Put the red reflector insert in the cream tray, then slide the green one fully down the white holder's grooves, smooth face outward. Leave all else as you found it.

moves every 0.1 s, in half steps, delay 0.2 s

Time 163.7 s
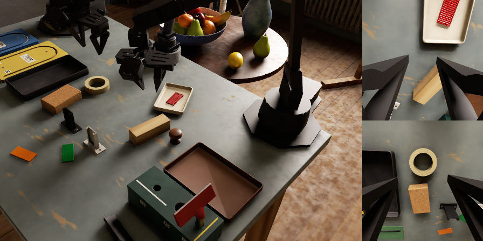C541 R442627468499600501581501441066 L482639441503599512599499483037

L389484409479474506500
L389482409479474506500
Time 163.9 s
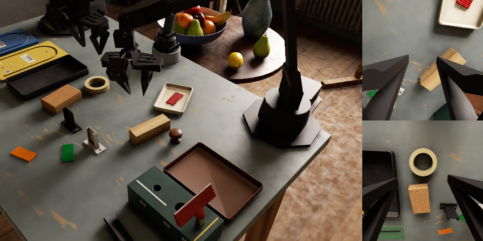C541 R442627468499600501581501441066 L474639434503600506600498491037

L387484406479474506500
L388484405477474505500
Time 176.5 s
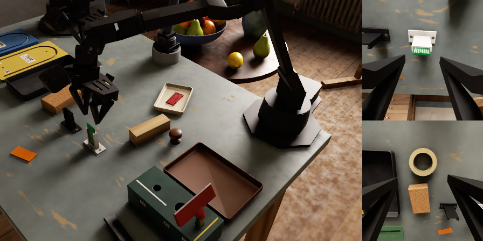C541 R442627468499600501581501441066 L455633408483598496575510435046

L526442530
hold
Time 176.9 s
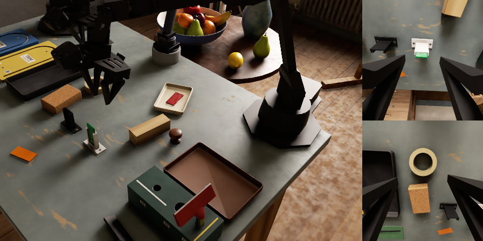C541 R442627468499600501581501441066 L461626414483598496575510435046

hold
L502468501
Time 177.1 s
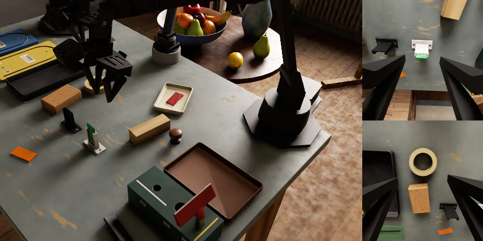C541 R442627468499600501581501441066 L461626414483598496575510434046

hold
hold
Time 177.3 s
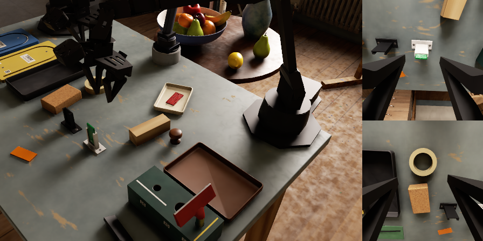C541 R442627468499600501581501441066 L461626414483598496575510434046

hold
hold
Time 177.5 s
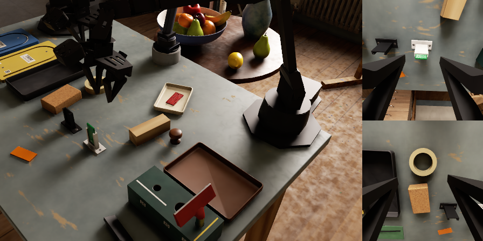C541 R442627468499600501581501441066 L461626414483598496575510434046

hold
hold
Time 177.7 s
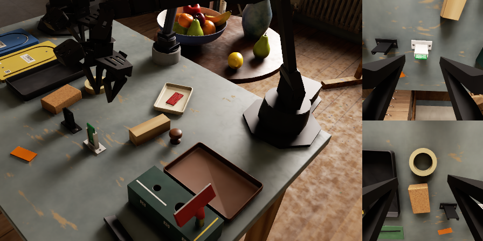C541 R442627468499600501581501441066 L461626414483598496575510434046

done
